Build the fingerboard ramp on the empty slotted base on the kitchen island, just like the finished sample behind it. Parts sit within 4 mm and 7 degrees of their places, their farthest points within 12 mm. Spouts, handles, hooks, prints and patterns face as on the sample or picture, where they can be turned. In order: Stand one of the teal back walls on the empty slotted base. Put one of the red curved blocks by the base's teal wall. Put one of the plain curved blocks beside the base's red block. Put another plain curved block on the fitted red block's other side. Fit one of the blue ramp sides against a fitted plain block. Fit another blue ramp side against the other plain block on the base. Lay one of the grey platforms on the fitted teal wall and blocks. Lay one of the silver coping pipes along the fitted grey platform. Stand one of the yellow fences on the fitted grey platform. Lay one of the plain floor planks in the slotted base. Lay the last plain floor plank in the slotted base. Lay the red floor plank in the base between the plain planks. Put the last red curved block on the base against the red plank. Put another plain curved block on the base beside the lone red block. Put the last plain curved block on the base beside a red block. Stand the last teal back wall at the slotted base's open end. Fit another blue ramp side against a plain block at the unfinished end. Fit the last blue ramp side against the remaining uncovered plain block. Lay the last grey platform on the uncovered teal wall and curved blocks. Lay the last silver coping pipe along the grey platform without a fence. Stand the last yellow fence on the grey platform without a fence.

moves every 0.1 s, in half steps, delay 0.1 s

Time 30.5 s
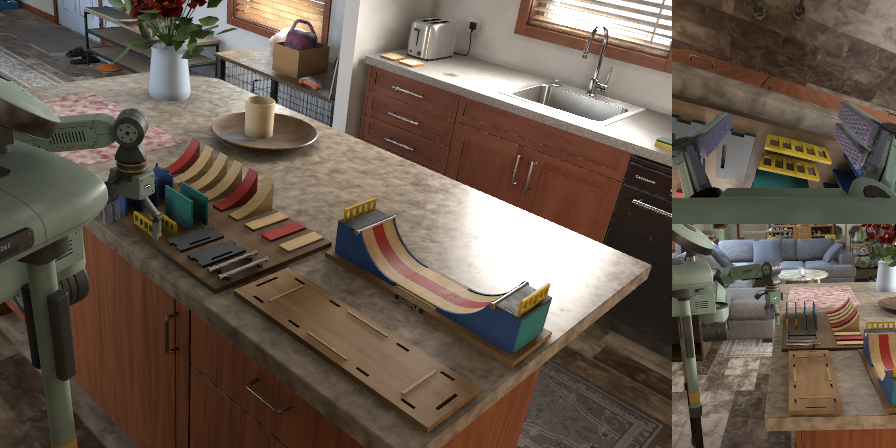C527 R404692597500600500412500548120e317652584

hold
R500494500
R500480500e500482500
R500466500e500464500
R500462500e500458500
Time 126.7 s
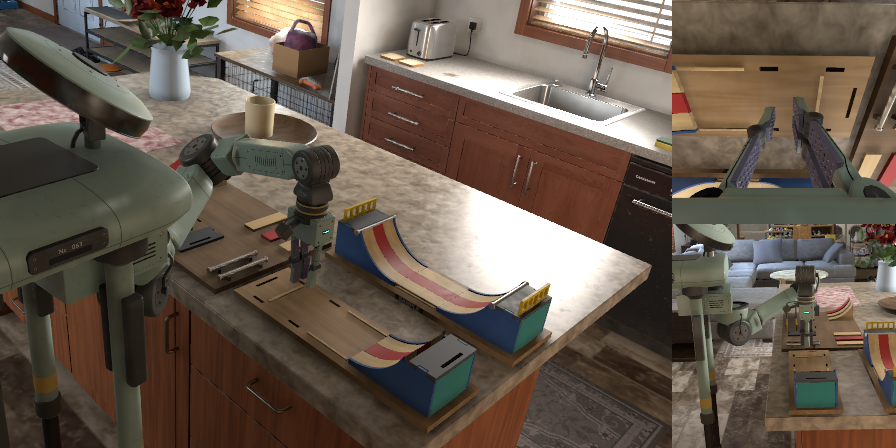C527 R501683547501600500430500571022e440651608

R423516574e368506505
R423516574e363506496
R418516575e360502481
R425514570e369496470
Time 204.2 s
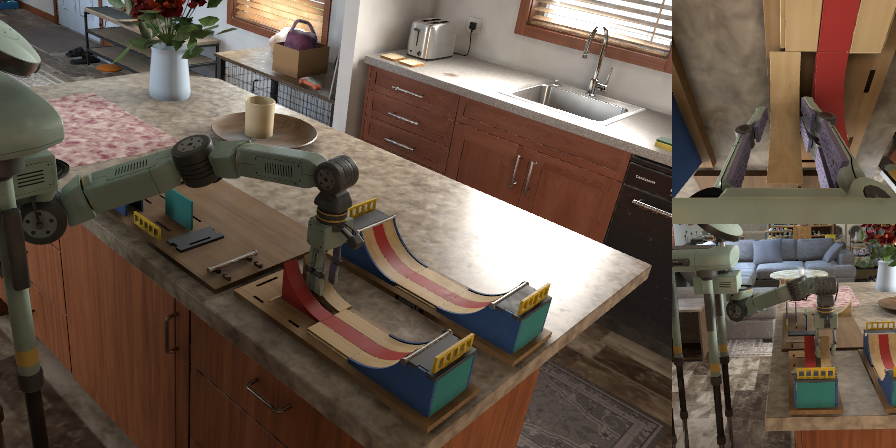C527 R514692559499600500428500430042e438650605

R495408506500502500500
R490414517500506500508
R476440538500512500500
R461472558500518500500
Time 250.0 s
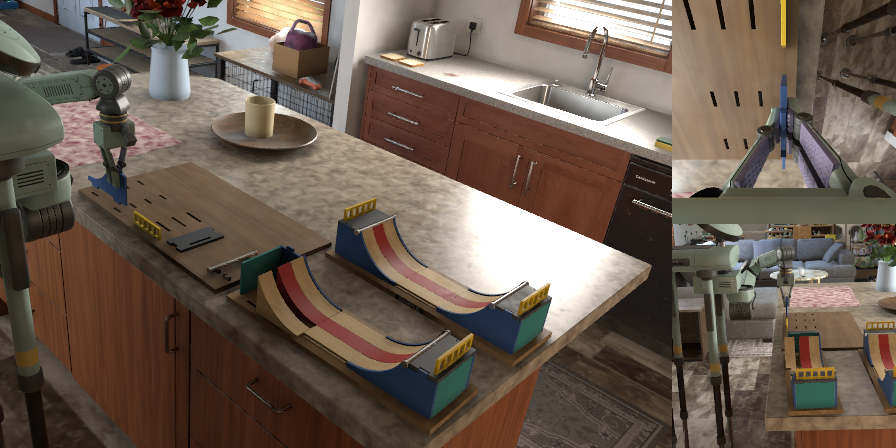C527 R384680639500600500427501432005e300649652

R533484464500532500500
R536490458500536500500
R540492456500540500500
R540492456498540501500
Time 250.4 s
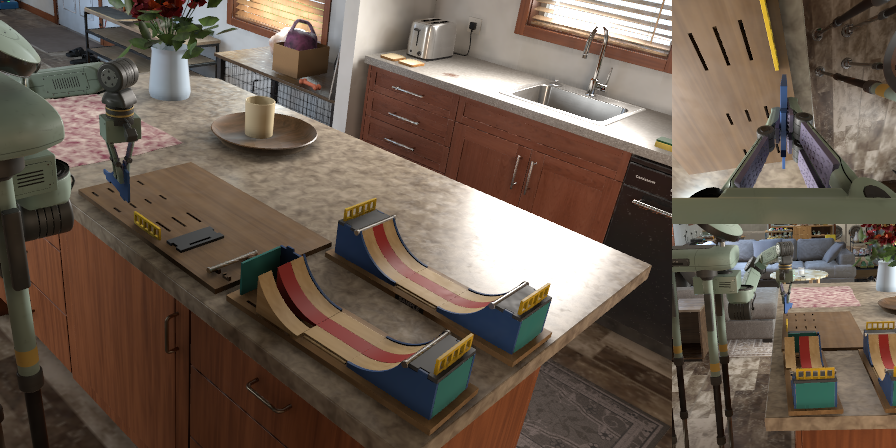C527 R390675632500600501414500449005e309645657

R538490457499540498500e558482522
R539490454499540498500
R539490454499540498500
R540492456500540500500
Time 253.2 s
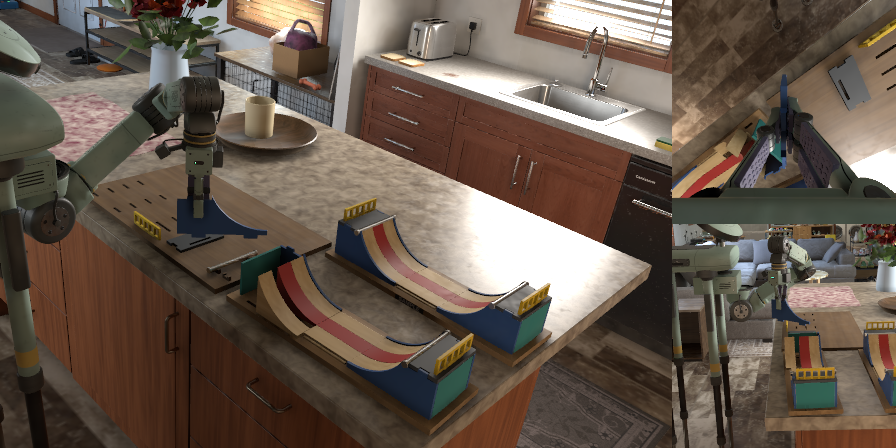C527 R446662568500600499490501599005e410636643

R538490457500538500500
R538490457499538498500
R537492456500538497500
R540492456500540497500
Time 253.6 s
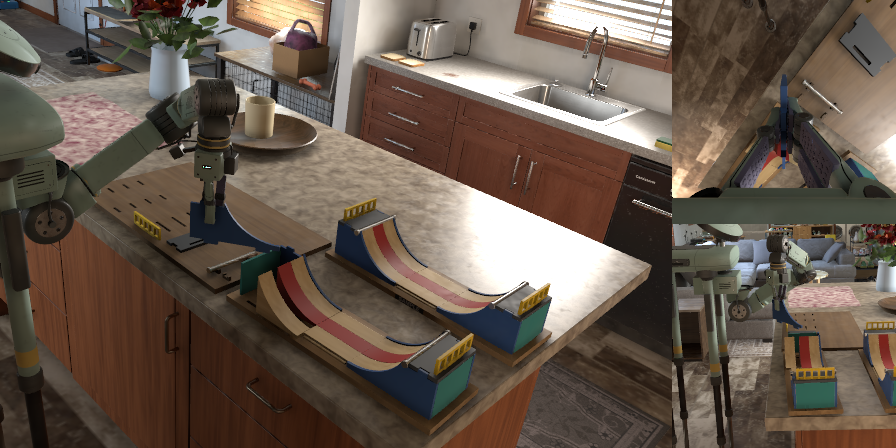C527 R454660559499600499518501598005e420637633

R539490454499540498500
R540490456500540500500
R538490457500538500500e521494447
R537492456499538498500e515490449
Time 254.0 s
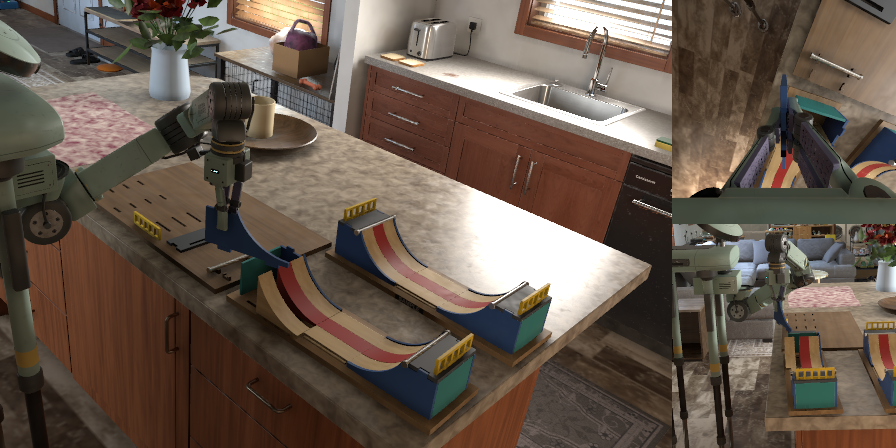C527 R462658549499600500545501589005e427639621

R532500462499534498500e512496459
R526516471499526498500
R519542481499518498500
R510570490499510498500
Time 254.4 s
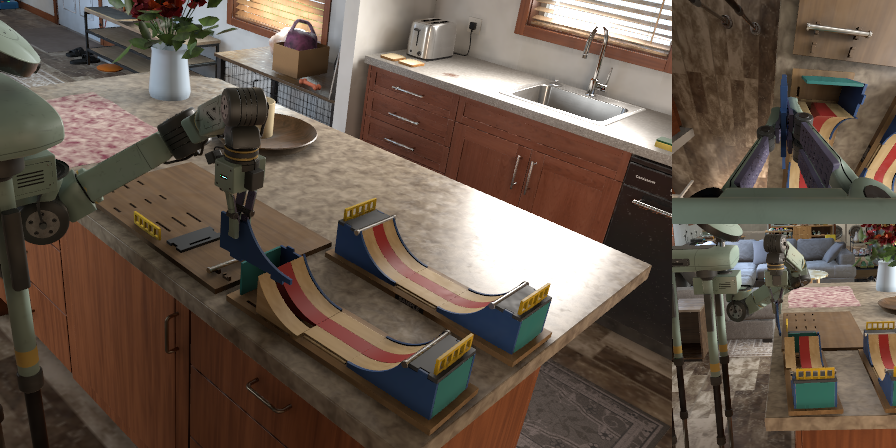C527 R468658542499600500565501576005e430638612

R503588498
R500590500
R500572500
R500546500
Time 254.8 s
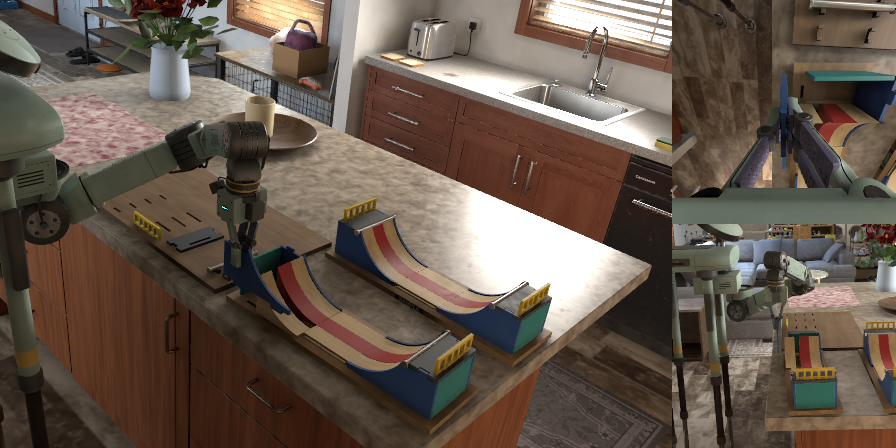C527 R470675540500600499568501573005e433647616

R500522500
hold
hold
hold
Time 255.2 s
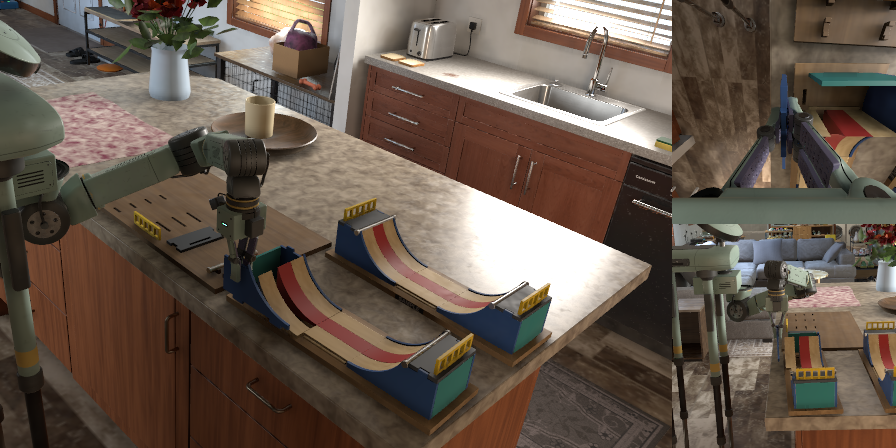C527 R470681540500600499568501573005e434650618

R504508505
R510516510
R516524515
R519524519
R520516520
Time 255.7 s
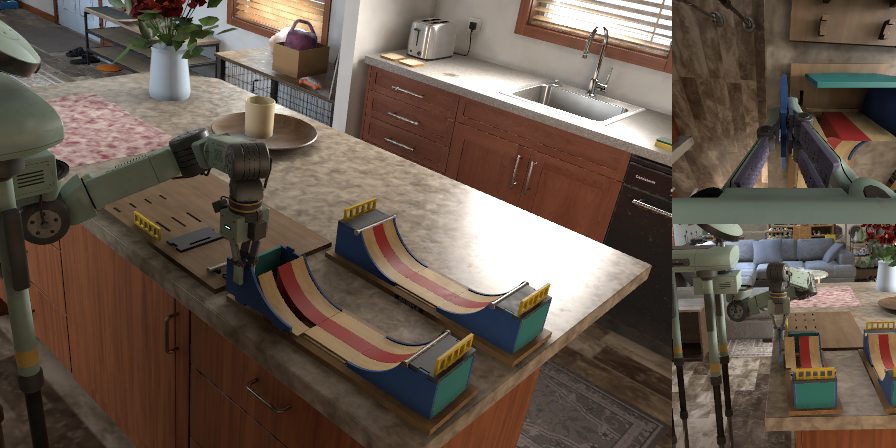C527 R471684542500600499568501573005e434651620

R518506521
R516500518
R513500515
R510500510
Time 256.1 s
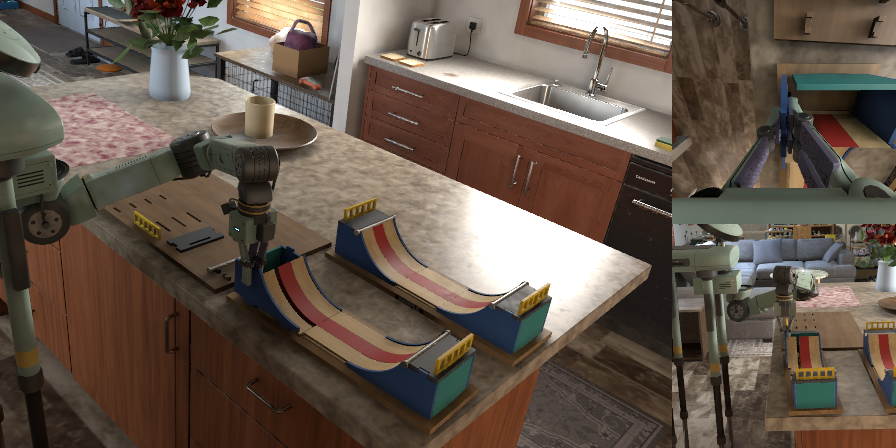C527 R475686546500600499568501573005e434653622

hold
hold
hold
R500506500
R499510498
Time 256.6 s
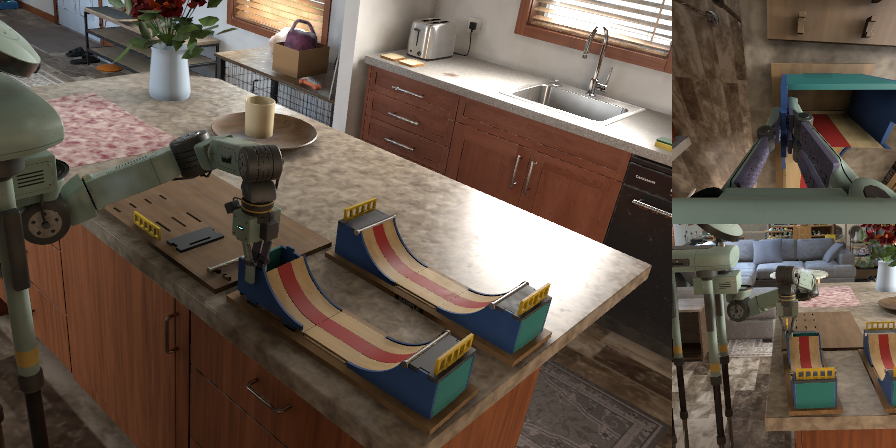C527 R476686547500600499568501573005e434653622

R499514498
R500512500
hold
hold
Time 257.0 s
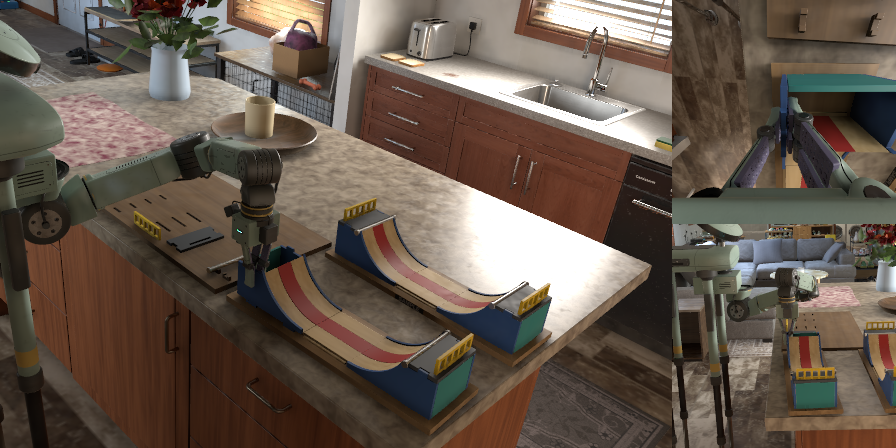C527 R476688547500600499568501573005e434654623

hold
R500512500502500503500
R500520500
R500526500
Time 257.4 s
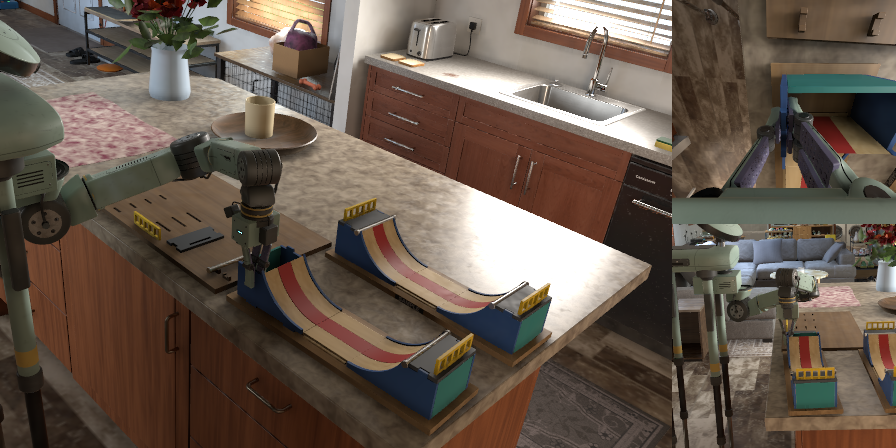C527 R476689547500600499568501573005e434655623

R502528499504500502500
R502530499
R502528499502500503500
R501520502
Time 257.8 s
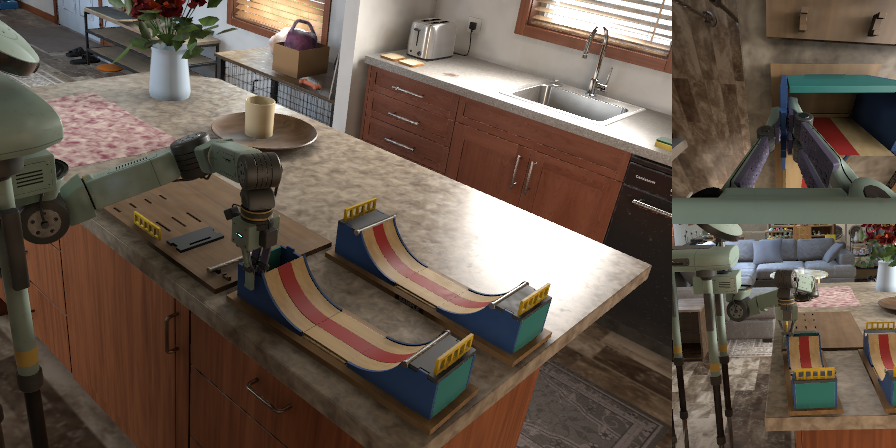C527 R476689547500600501568500573005e434655622

R501514502
R500508500
R500502500501500502511
hold
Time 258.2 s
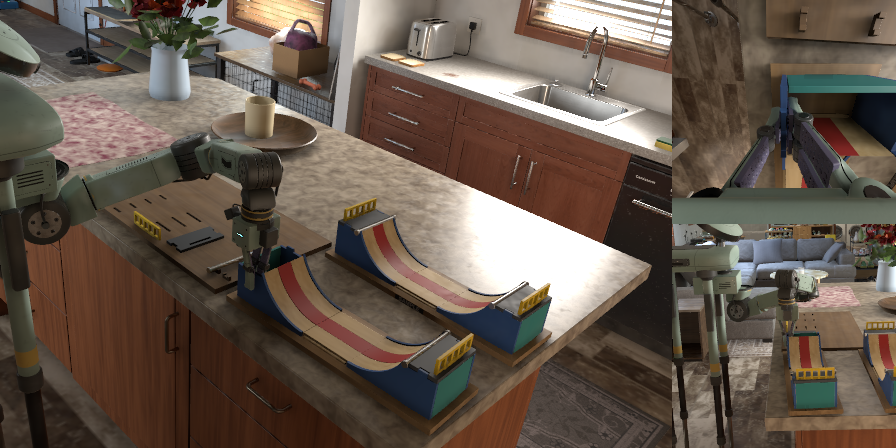C527 R476689547499600500568500573005e434655622

hold
hold
hold
hold
R500484500
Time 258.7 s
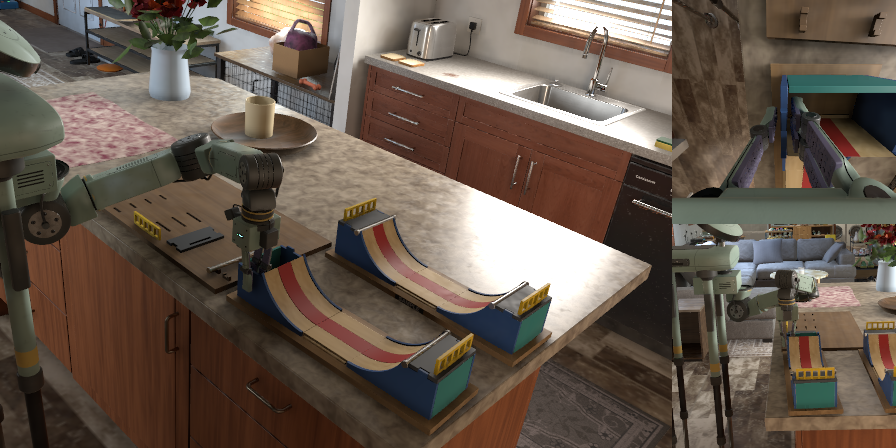C527 R476690547499600501568500573017e434655622

R500464500
R500436500
R498420501
R493426508500494500500
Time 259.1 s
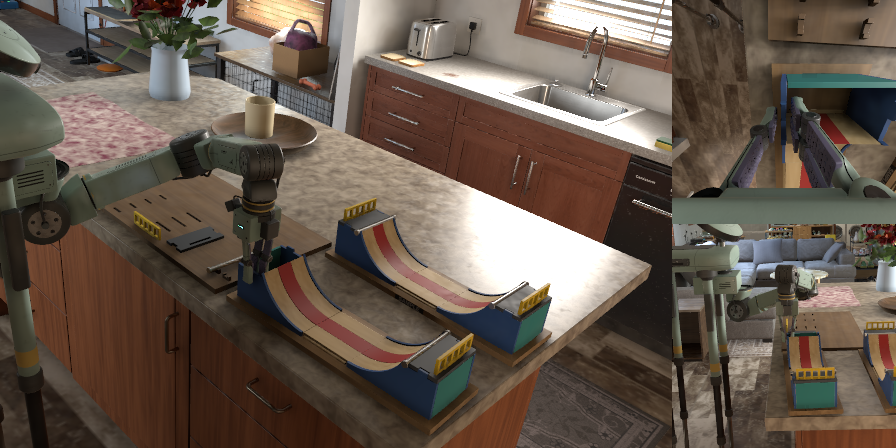C527 R476683547499600501568500573017e434651620

R489448518500488500540
R480478534500478500540
R473500545500468500540
R466514552500462500540
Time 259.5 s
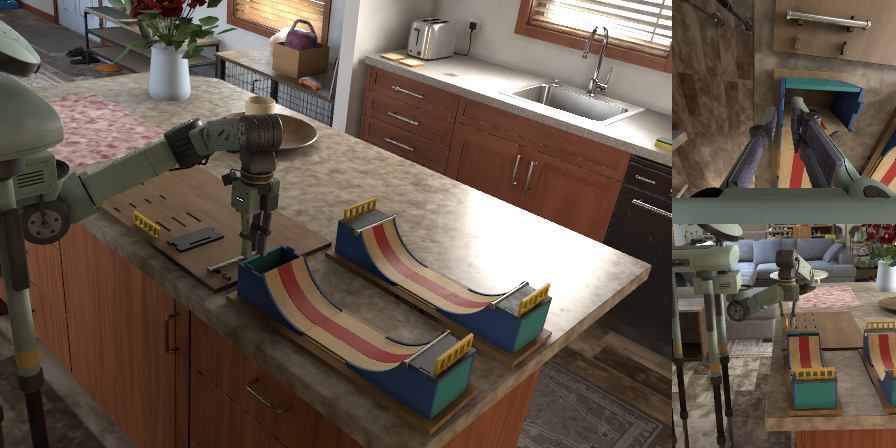C527 R474671551499600500562500579021e431646621

R464520556500460500540
R463520557500460500500
R464520556500460503500
R464520559500458503500
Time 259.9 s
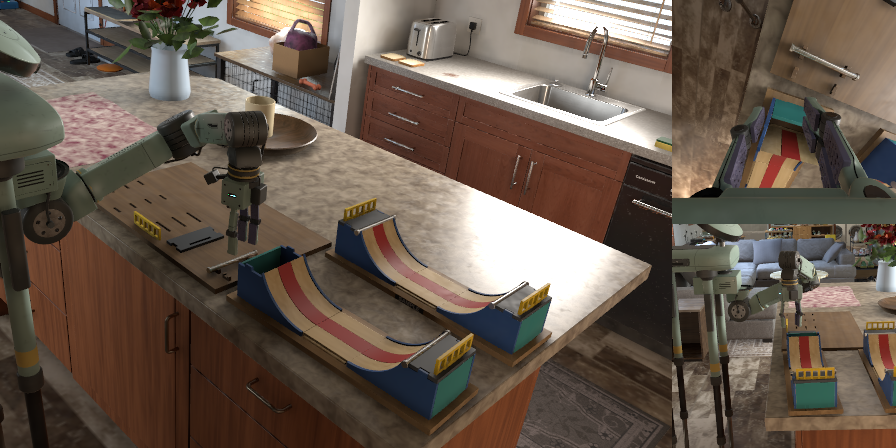C527 R467675562500600500538500593054e424646634

R464520559500458500500
R464520556500460500500
R464520556501460502500e445496553
R464520556501462502500
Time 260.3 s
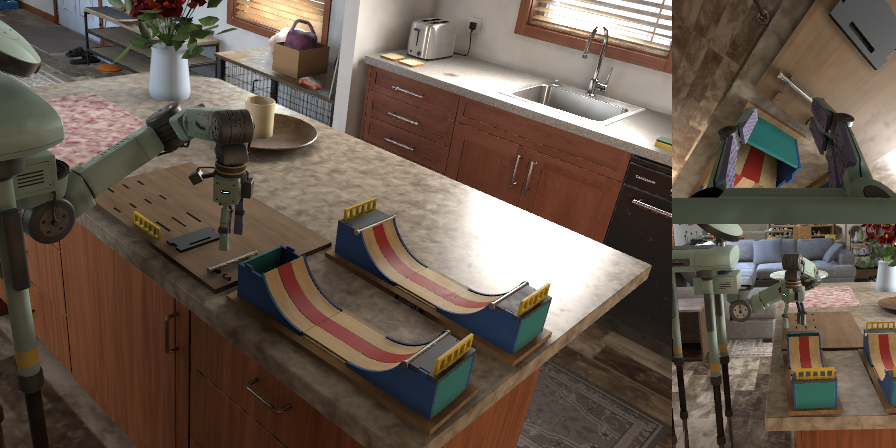C527 R459679574500600499508501600068e415647647

R464520559500460500500
R464520559500460500500
R465518558501460502500
R464518556501460502500
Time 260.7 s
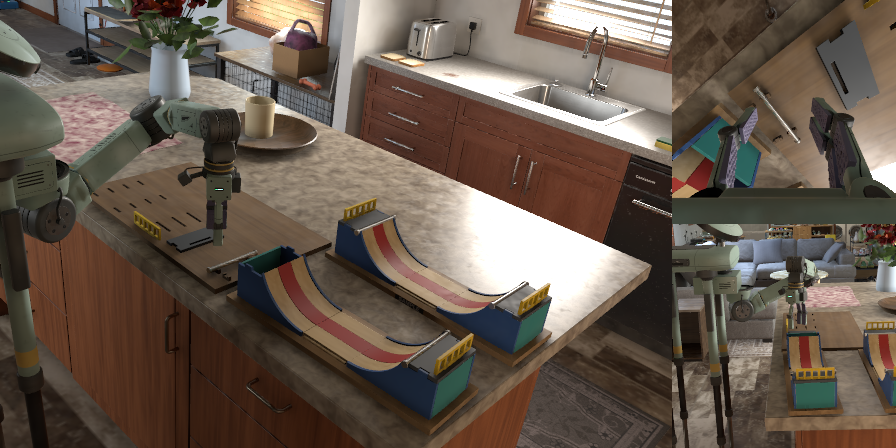C527 R452683586500600499480501598068e402647657

R464520556500460500500
R464520559500458500500
R464520559500460500500
R466518552501462502500
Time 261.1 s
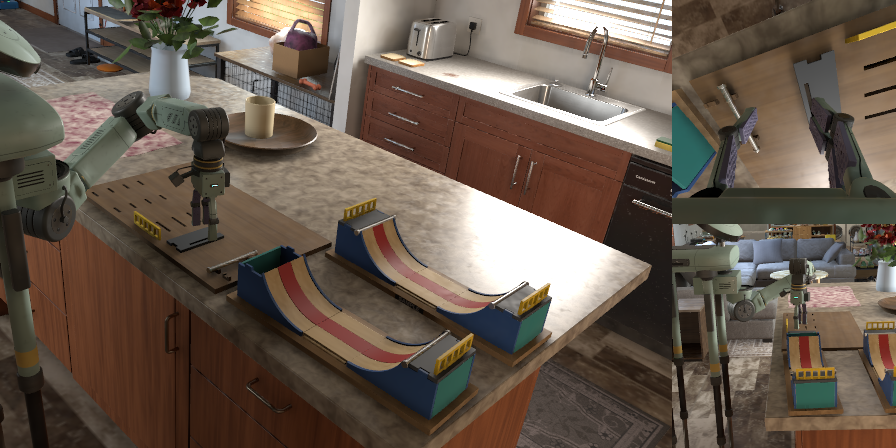C527 R445687598500600499452501588068e389648666

R468516548501466502500
R476512538501474502500
R485508526500482500500
R494504512
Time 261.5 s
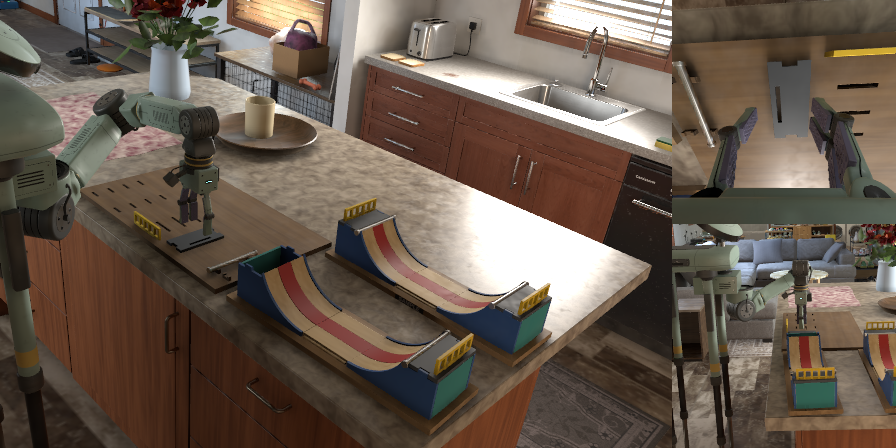C527 R438690608500600500433500574068e376650671

hold
hold
hold
R500516500
R499530498
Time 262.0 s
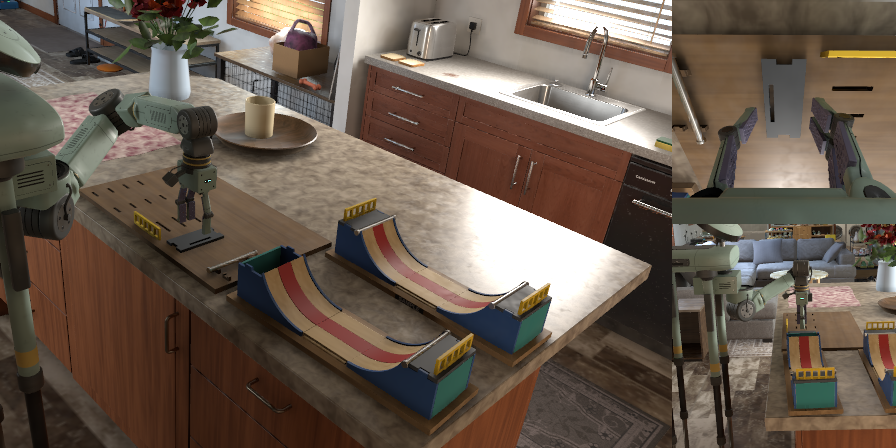C527 R437691609500600500430500571068e375650671

R499538498
R500534500e498508504
R500522500
hold
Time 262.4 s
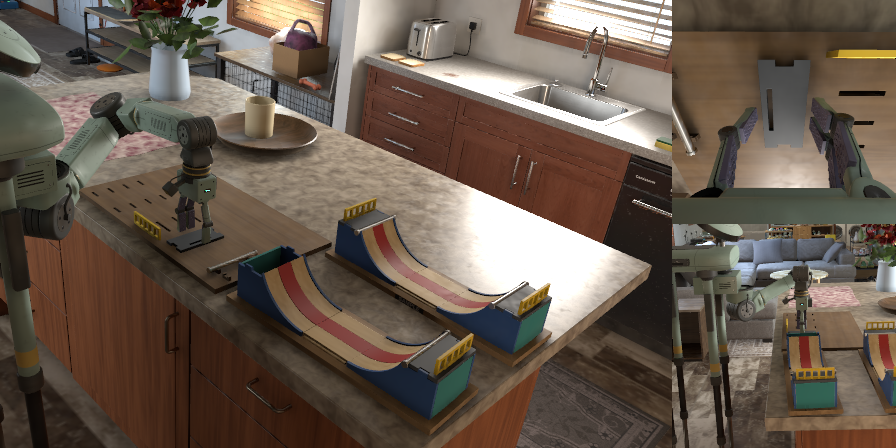C527 R437697609500600500430500572068e375653672

hold
R500500500500498500460
R500500500500498500460
R500500500500500500460
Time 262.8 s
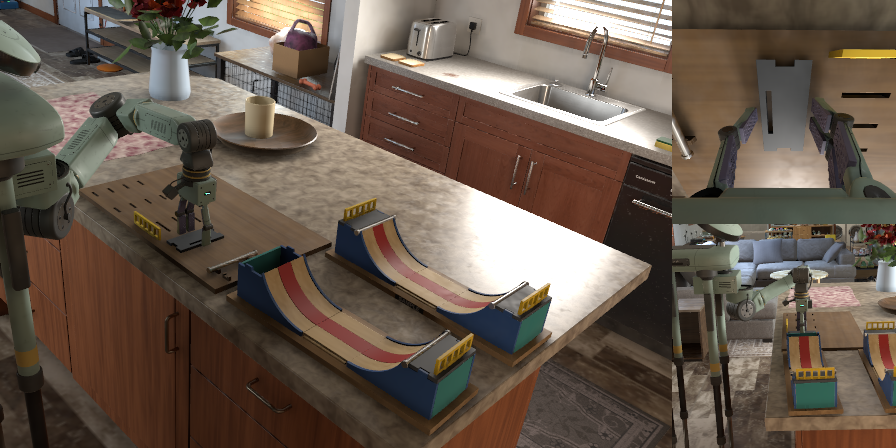C527 R437699609500600500430500571066e374653672

R500500500500500500460
R500500500500500500490
R500500500500500500490
R500500500500500500490
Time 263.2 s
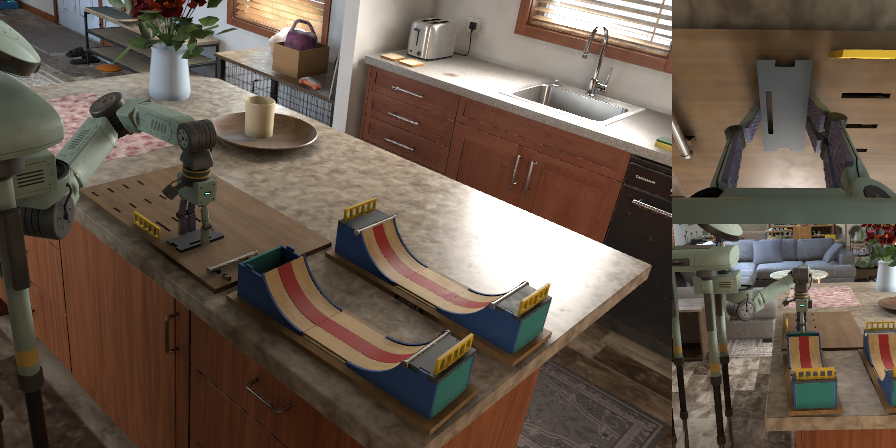C527 R437698609500600500430500571058e374653672

hold
hold
hold
R500486500
R502470499
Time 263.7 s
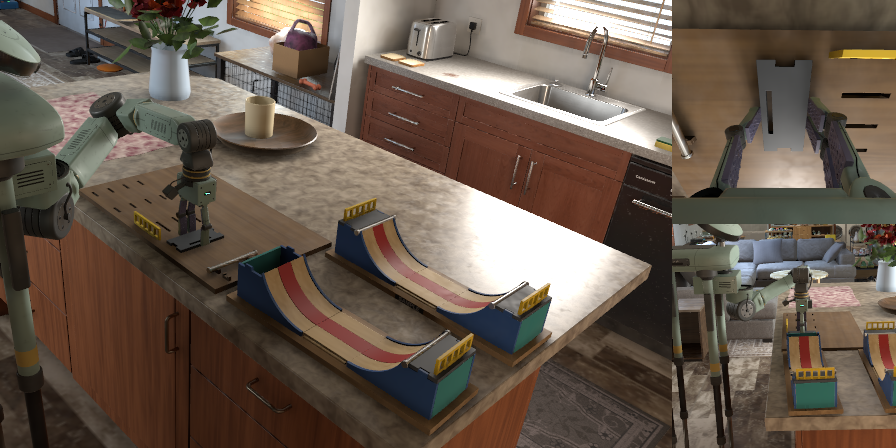C527 R437698609500600500430500571058e374653672

R505460496500494500500
R507462492500488500500
R512472489500478500500
R515484484500470500500
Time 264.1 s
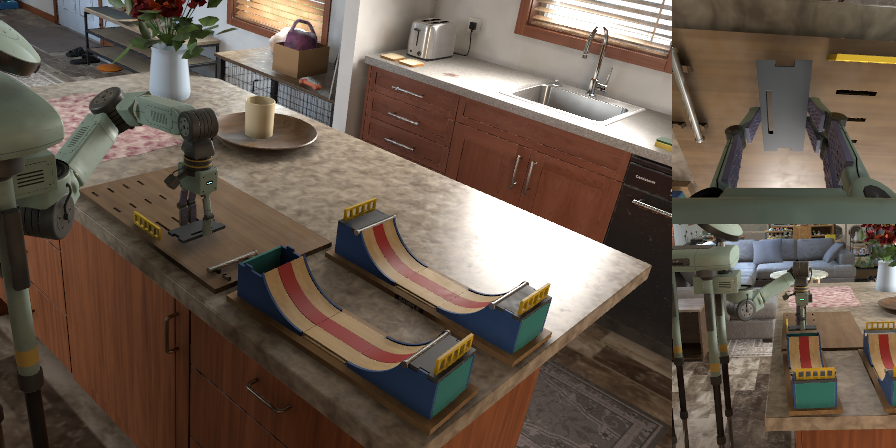C527 R438691608500600500425500567058e375649671

R519490481502464499500
R519490479502460499500e523480483
R519488479500460500500e532496489
R522488479500462500500e531496488
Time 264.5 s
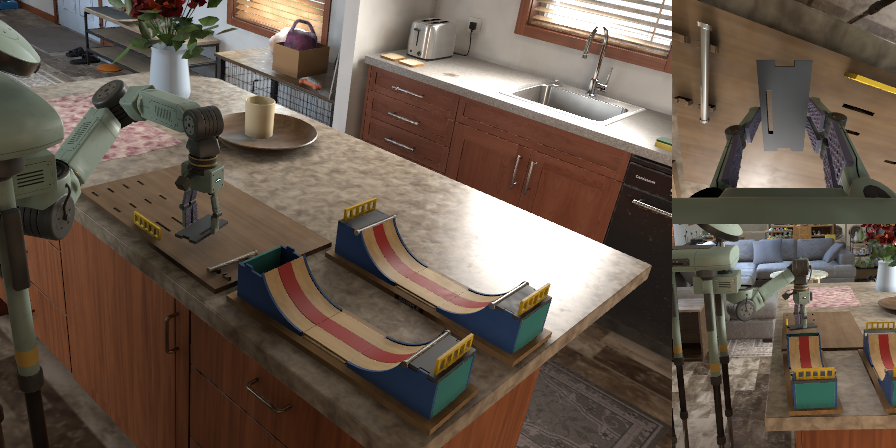C527 R442688604500600501411500545058e378643667

R522488479500462500500e533500488
R519488479502460499500e532498486
R520488480502460499500e531496488
R520490480500460500500e533502488
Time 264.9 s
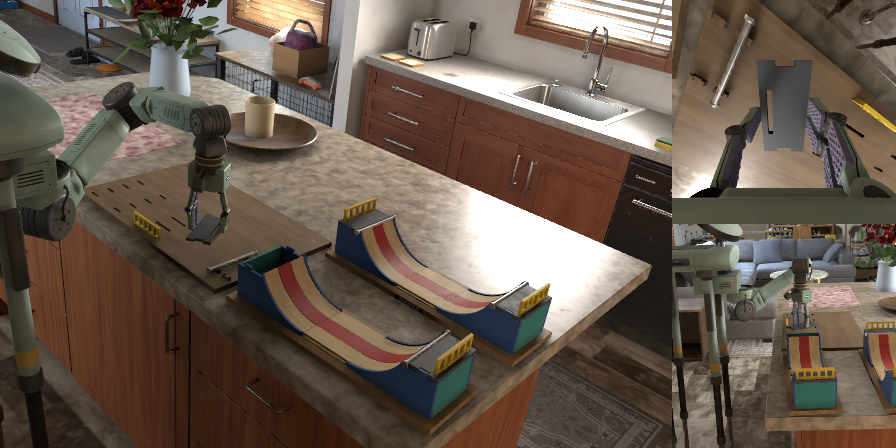C527 R446686600500600501402500518058e385643664

R522490479499460498500e529498486
R522488479499460498500e523488481
R519486479502462499500e529496482
R519488479500462500500e531500482
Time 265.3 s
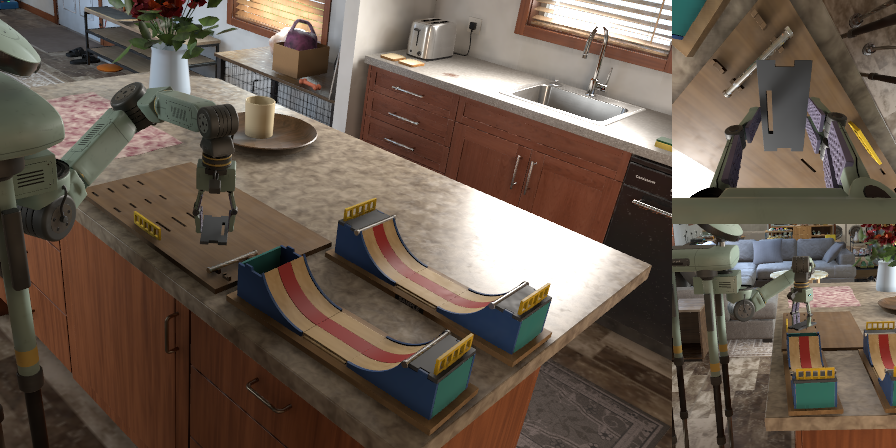C527 R451683595500600501401500489058e391641661

R522490479500460500500e525490479
R520488480500460500500e526492481
R519488479502460499500e531502482
R519488479500460500500e526494481
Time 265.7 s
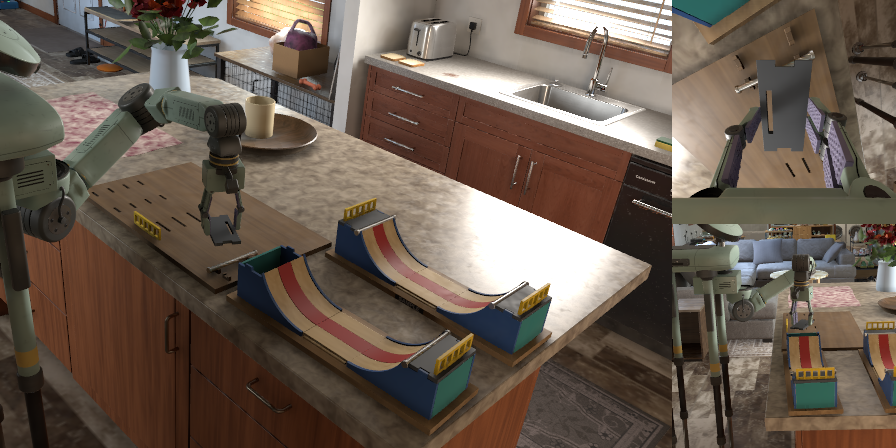C527 R455681591499600501408500462058e397640657

R522488479500460500500e523490478
R519488479500462500500e529502482
R519490479502462499500e527502480
R522488479500460500500e521492477
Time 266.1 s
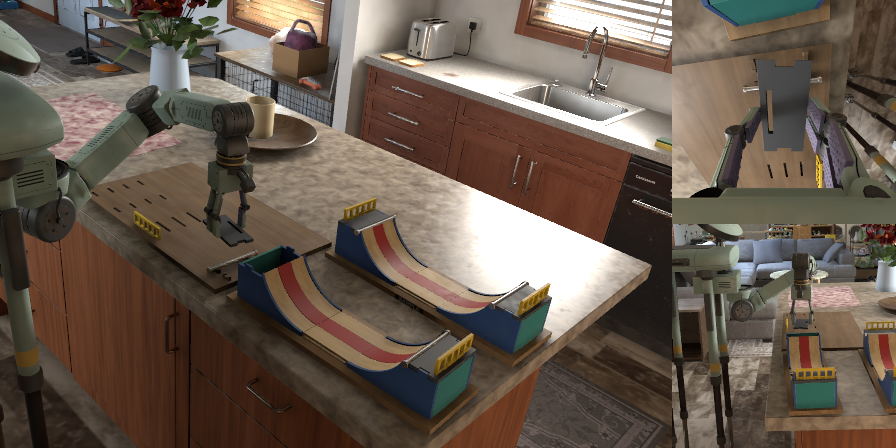C527 R459679587499600501422500437058e403640653

R521488477500460500500e526500478
R519488479500460500500e527504480
R520490480500460500500e521494477
R520488480500460500500
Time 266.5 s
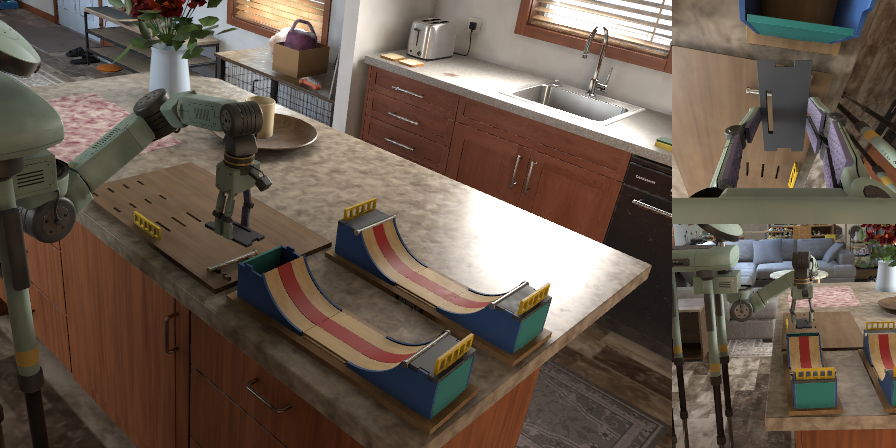C527 R463676582498600501444500417058e408640649

R519488479500462500500e514486475
R521488477500460500500e525502477
R522488479500460500500e525504477
R522488479500460500500e517492475
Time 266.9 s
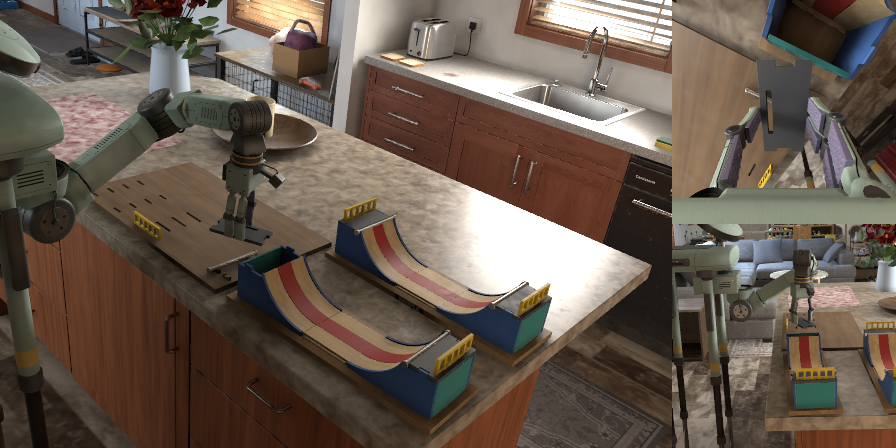C527 R467674578497600501466500406058e412638643

R519488479500462500500e515492477
R519488479500460500500e523506478
R519490479500460500500e523506478
R520488480500460500500e515494474
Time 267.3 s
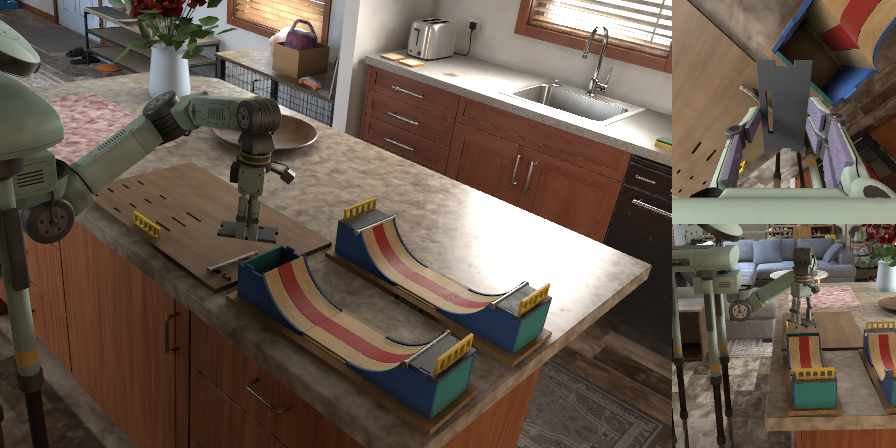C527 R472671573496600500498500400058e416638638

R521486477500460500500
R521488477499462498500
R522488479499462498500e519502476
R520488480500460500500e524510475
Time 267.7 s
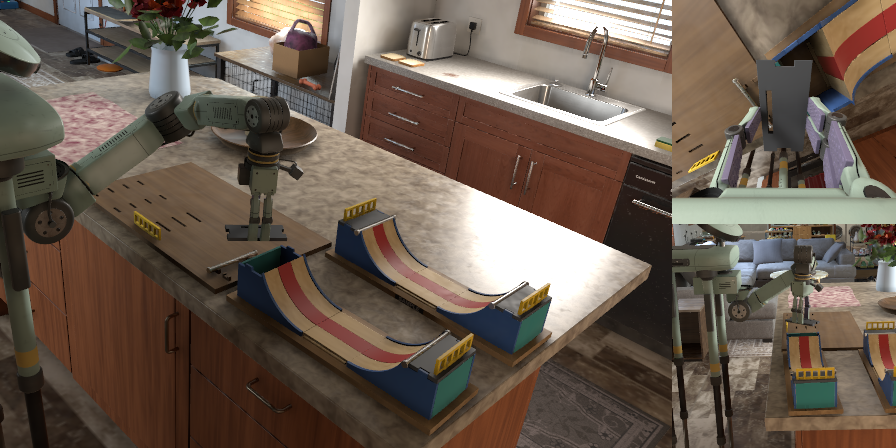C527 R476669569497600499526500403058e419636633

R519490479500460500500e518502474
R519490479500460500500
R521486477500460500500
R520488480500462500500
